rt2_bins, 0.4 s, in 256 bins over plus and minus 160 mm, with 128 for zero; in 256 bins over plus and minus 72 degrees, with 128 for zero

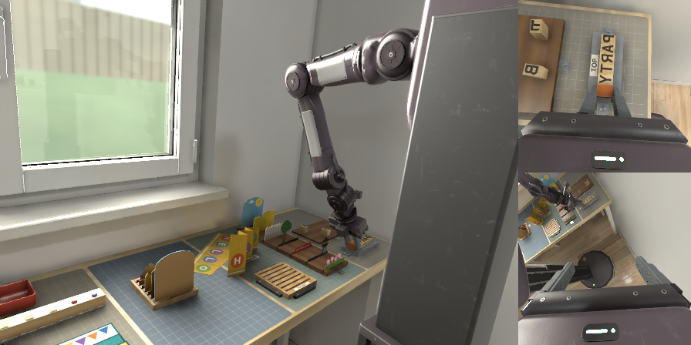R 373 -114 470, 0 54 -84, 93 -31 -19, 110. L 294 433 33, 53 7 -84, 12 -99 0, 27. Base. Camera -612 -185 486, 60 76 -23, 79 -60 9

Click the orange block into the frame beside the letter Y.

0 128 128 128 128 128 128 0 128 128 128 128 128 128 158 128 128 128
